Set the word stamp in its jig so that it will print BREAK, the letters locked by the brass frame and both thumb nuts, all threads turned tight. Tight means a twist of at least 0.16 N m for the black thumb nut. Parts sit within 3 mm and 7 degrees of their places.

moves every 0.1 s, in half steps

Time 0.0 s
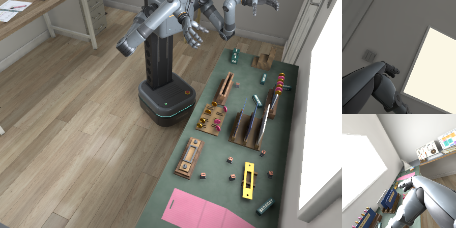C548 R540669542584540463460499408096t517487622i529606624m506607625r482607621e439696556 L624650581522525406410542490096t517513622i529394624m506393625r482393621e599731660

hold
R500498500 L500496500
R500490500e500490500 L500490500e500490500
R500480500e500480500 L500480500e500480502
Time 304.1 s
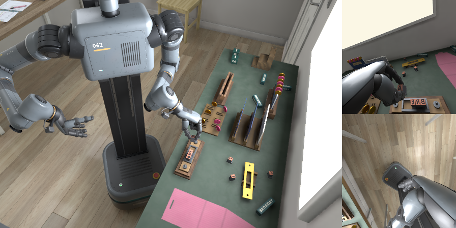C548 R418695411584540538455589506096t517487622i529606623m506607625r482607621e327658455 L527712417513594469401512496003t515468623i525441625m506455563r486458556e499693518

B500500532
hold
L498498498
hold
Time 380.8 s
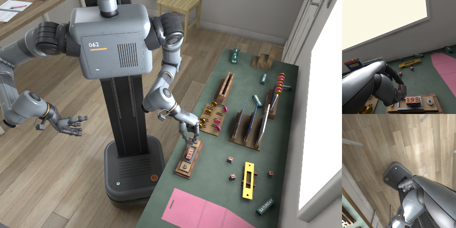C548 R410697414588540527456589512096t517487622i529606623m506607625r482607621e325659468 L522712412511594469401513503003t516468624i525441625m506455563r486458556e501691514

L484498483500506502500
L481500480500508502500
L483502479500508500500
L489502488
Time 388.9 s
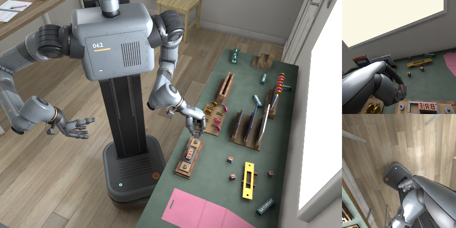C548 R416697412585540534455589508096t517487622i529606623m506607625r482607621e327659456 L528712418514594470401513495003t516468624i525441625m506455563r486458556e497691520

B500500453
L498500500 B500500469
B500500488
R504500499 L504500499
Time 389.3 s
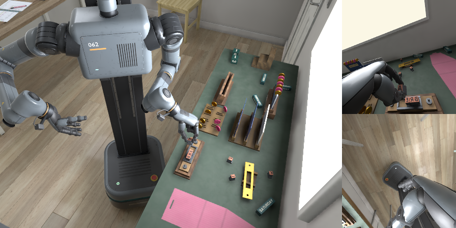C548 R410697414588540526456589512096t517487622i529606623m506607625r482607621e324659469 L522712412511594469401513503003t516468624i525441625m506455563r486458556e500691514

hold
L500500500
hold
hold
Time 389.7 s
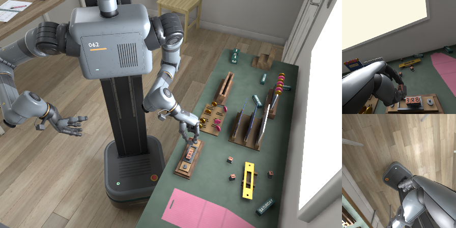C548 R410697414588540527456589512096t517487622i529606623m506607625r482607621e325659468 L522712412512594469401513502003t516468624i525441625m506455563r486458556e500691514

hold
L500500498
L492498492500504502500e508504490
L484496483500506502500e516508482
L483498479500506500500e512508481
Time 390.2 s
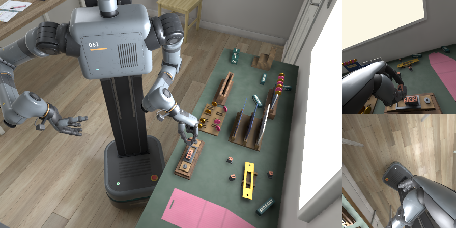C548 R410697414588540527456589512096t517487622i529606623m506607625r482607621e325659468 L520711410510594468401512505003t516468624i525441625m506455563r486458556e502692512

L483502479500508500500e505506485
L487504489e500504492
hold
hold
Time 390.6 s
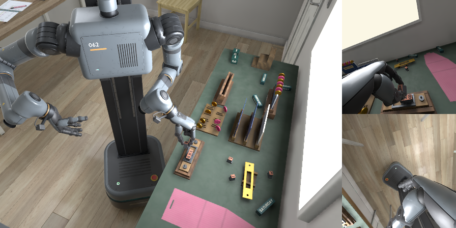C548 R410697414588540527456589512096t517487622i529606623m506607625r482607621e325659468 L518712407509594468401512508003t516468624i525441625m506455563r486458556e503693510

hold
B500500502
B500500512
B500500529
R502500500 L502500500 B500500546
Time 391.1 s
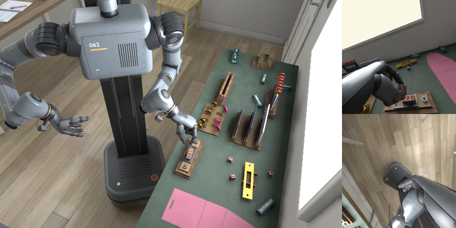C548 R412697413587540530456589510096t517487622i529606623m506607625r482607621e325659464 L520712410510594469401512505003t516468624i525441625m506455563r486458556e502693512

L504500501 B500500552
B500500547
B500500532
hold
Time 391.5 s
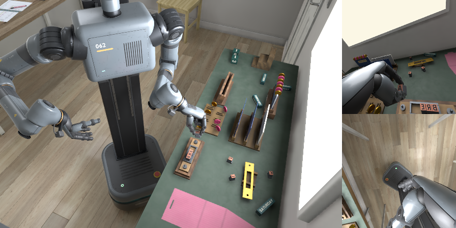C548 R424697409582540542455589504096t517487622i529606623m506607625r482607621e329659448 L531712422514594470401512491003t516468624i525441625m506455563r486458556e497693521

R496500501 L496498499
hold
L500500498
hold
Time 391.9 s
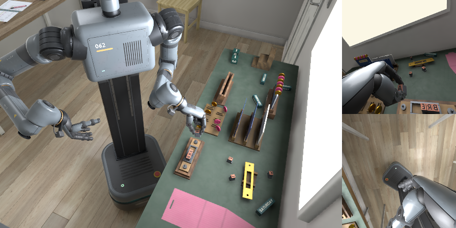C548 R423697410582540542455589504096t517487622i529606623m506607625r482607621e329659448 L530712422514594470401512491003t516468624i525441625m506455563r486458556e497693520

hold
hold
L500500502
L507498511500496500500
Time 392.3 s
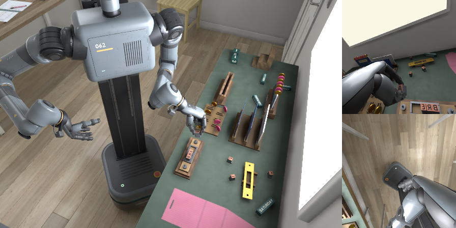C548 R423697410582540542455589504096t517487622i529606623m506607625r482607621e329659448 L530712422514594470401512491003t516468624i525441625m506455563r486458556e497693521

L513496520500494500500
L516500525500492500500
L514504524500492500500
L509502514
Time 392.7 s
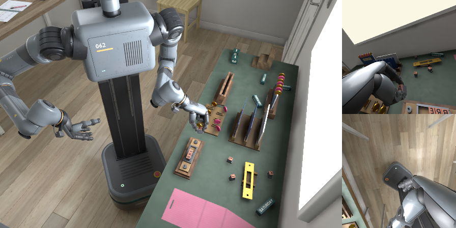C548 R423697410582540542455589504096t517487622i529606623m506607625r482607621e329659448 L533712427516594471402512485003t516468624i525441625m506455563r486458556e496691524

L503500505502498498500
hold
L500500498500500500500
B500500498
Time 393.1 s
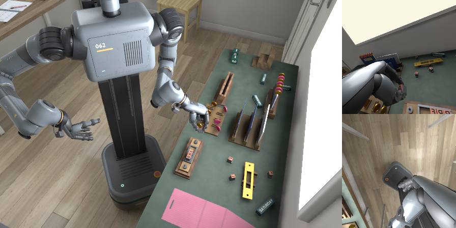C548 R423697410582540542455589504096t517487622i529606623m506607625r482607621e329659448 L534712427517594471402513485003t516468624i525441625m506455563r486458556e496691524

B500500488
B500500471
R498500500 B500500454
B500500447
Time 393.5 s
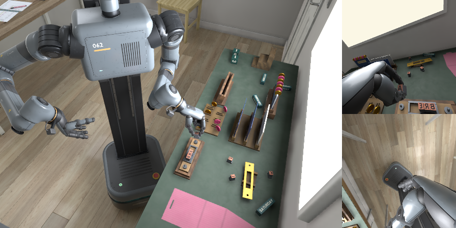C548 R416697412585540534455589508096t517487622i529606623m506607625r482607621e327659457 L528712418514594470401513495003t516468624i525441625m506455563r486458556e499691520

B500500453
B500500468
hold
R504500499
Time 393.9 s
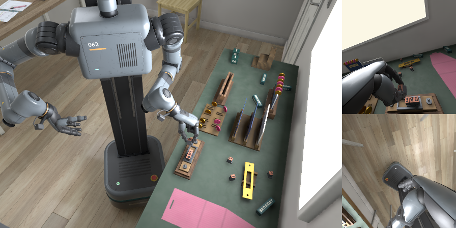C548 R409697414588540526456589512096t517487622i529606623m506607625r482607621e324659469 L522712412511594469401513503003t516468624i525441625m506455563r486458556e502691513

hold
hold
hold
hold
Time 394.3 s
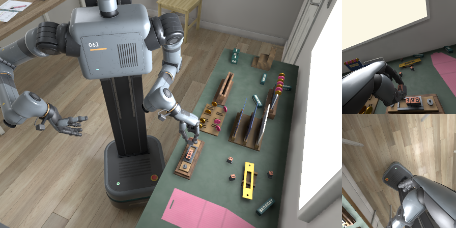C548 R410697414588540527456589512096t517487622i529606623m506607625r482607621e325659468 L522712412512594469401513502003t516468624i525441625m506455563r486458556e502691514

hold
L500500498
L492498492500504502500
L484496483500506502500
L481498480500508500500
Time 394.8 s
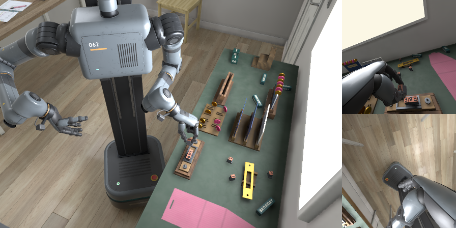C548 R410697414588540527456589512096t517487622i529606623m506607625r482607621e325659468 L520711410510594469401512505003t516468624i525441625m506455563r486458556e502692512

L481502480498508500500
L489504488
hold
hold
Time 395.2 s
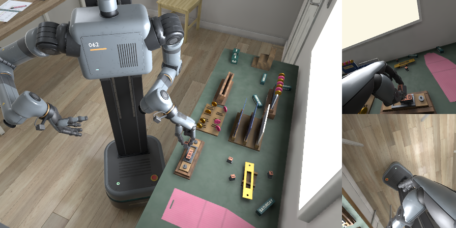C548 R410697414588540527456589512096t517487622i529606623m506607625r482607621e325659468 L518712407509594468401512508003t516468624i525441625m506455563r486458556e502693510

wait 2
B500500502
B500500512
B500500529
R502500500 B500500545
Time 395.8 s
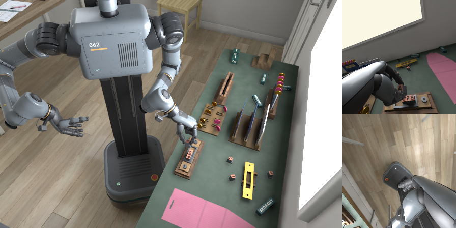C548 R412697413587540530456589510096t517487622i529606623m506607625r482607621e325659464 L520712410510594468401512504003t516468624i525441625m506455563r486458556e501693513

L502500502 B500500552
B500500547
B500500531
B500500511
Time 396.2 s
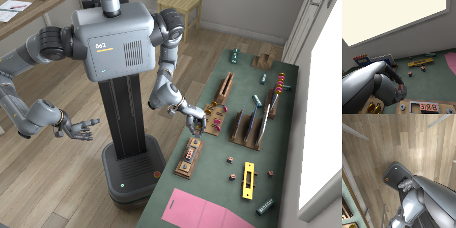C548 R423697409582540542455589504096t517487622i529606623m506607625r482607621e329659448 L530712422514594470401512491003t516468624i525441625m506455563r486458556e496693521

L498500498
hold
hold
hold
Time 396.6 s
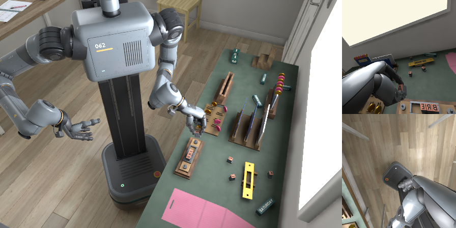C548 R423697410582540542455589504096t517487622i529606623m506607625r482607621e329659448 L530712422514594470401512491003t516468624i525441625m506455563r486458556e497693521

hold
hold
L500500502
L507498511502496500500
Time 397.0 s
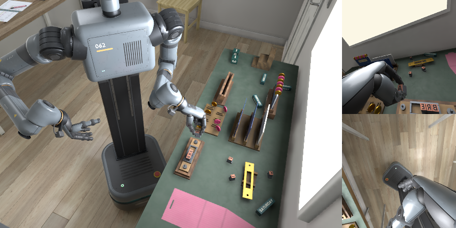C548 R423697410582540542455589504096t517487622i529606623m506607625r482607621e329659448 L530712422514594470401512491003t516468624i525441625m506455563r486458556e497693521

L513496520502494500500t505484495
L516498525500492500500
L516502523500492498500
L509502514
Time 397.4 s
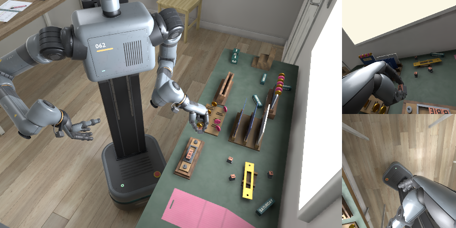C548 R423697410582540542455589504096t517487622i529606623m506607625r482607621e329659448 L533712427517594471402513485004t518468624i525441625m506455563r486458556e496691524

hold
hold
hold
B500500495
B500500480
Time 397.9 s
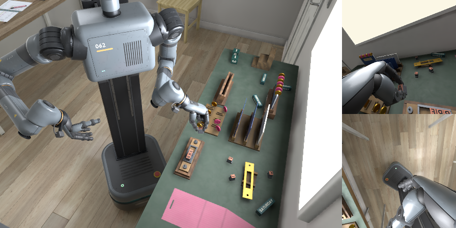C548 R423697410582540541455589504096t517487622i529606623m506607625r482607621e329659449 L533712427517594471402513485004t518468624i525441625m506455563r486458556e496691524

B500500462
R498500500 B500500449
R496500501 L498500498 B500500449
B500500460
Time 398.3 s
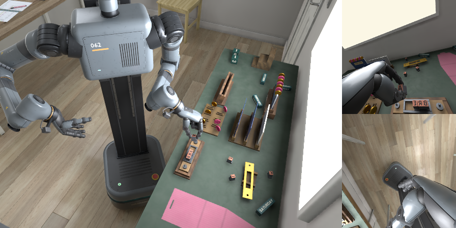C548 R412697413587540530456589510096t517487622i529606623m506607625r482607621e325659464 L525712415513594469401513499004t518468624i525441625m506455563r486458556e500691516

B500500479
R504500499 L502500502
hold
hold
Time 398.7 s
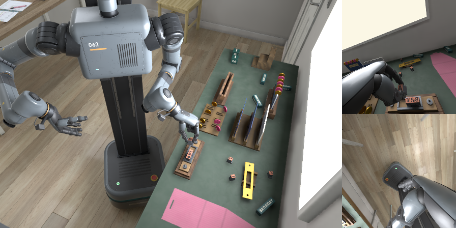C548 R410697414588540527456589512096t517487622i529606623m506607625r482607621e325659468 L522712412511594469401513503004t518468624i525441625m506455563r486458556e501691514

hold
hold
hold
Lt503484495
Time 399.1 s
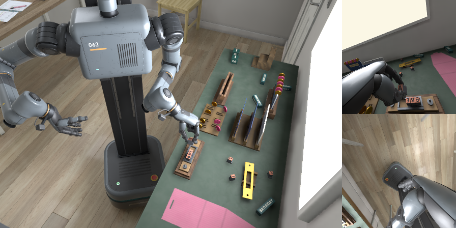C548 R410697414588540527456589512096t517487622i529606623m506607625r482607621e325659468 L522712412512594469401513502004t518468624i525441625m506455563r486458556e501691514

hold
hold
L492498492500504500500
L484496483500506502500
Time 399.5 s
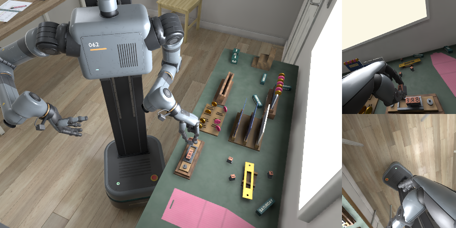C548 R410697414588540527456589512096t517487622i529606623m506607625r482607621e325659468 L521712411511594469401513503003t517468624i525441625m506455563r486458556e501691514

L481498480500508502500
L481502480500508500500
L489504486
L497502497
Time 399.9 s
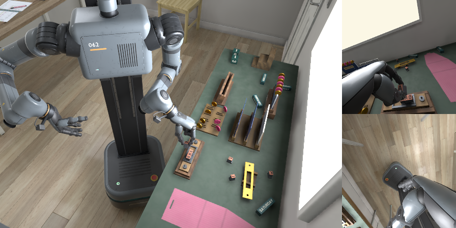C548 R410697414588540527456589512096t517487622i529606623m506607625r482607621e325659468 L518712407509594468401513508003t517468624i525441625m506455563r486458556e501693510

hold
hold
B500500502
B500500512
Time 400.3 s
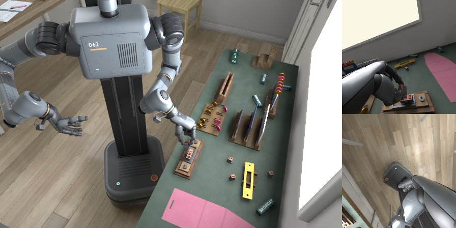C548 R410697414588540527456589512096t517487622i529606623m506607625r482607621e325659468 L518712408509594468401512508003t517468624i525441625m506455563r486458556e501693510

B500500529
R502500500 B500500546
L502500502t503484495 B500500553
B500500548
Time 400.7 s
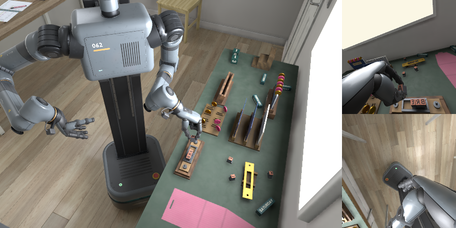C548 R419697411584540537455589506096t517487622i529606623m506607625r482607621e327659454 L527712417513594470401512496003t517468624i525441625m506455563r486458556e498693518

B500500532
B500500512
R496500501 L496498499
L498500498
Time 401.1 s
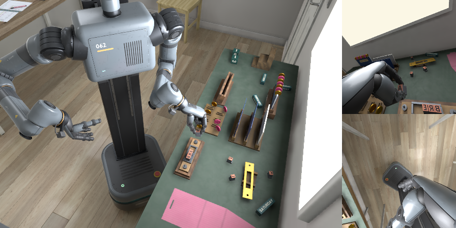C548 R423697409581540542455589504096t517487622i529606623m506607625r482607621e330659447 L530712423515594470401512490003t517468624i525441625m506455563r486458556e496693521

hold
hold
hold
hold
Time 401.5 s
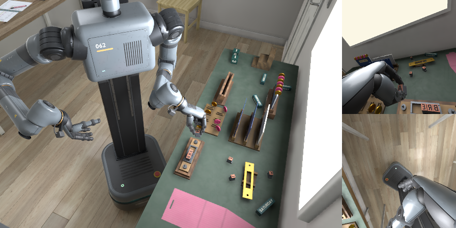C548 R423697410582540542455589504096t517487622i529606623m506607625r482607621e329659448 L530712422515594470401512491003t517468624i525441625m506455563r486458556e496693521

L500500502
L507498511500496500500
L513496520500494500500
L516498523500492500500
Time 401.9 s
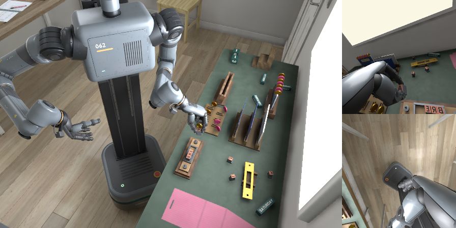C548 R423697410582540542455589504096t517487622i529606623m506607625r482607621e329659448 L532711425515594471402512488003t517468624i525441625m506455563r486458556e495692522

L515502521500492500500
L509502514
hold
hold
hold
